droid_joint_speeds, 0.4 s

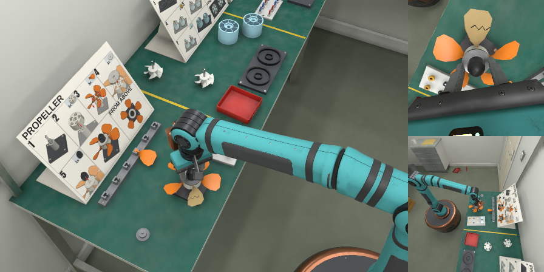R joints 0 5 101 0 74 34, 700 -1 894, 0 -1 -100, 56 83 0, 48. Camera 395 512 1920, 27 -52 -81, -87 -49 2

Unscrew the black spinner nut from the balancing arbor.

[0.00, 0.00, 0.00, 0.00, 0.00, 0.00, 0.65]
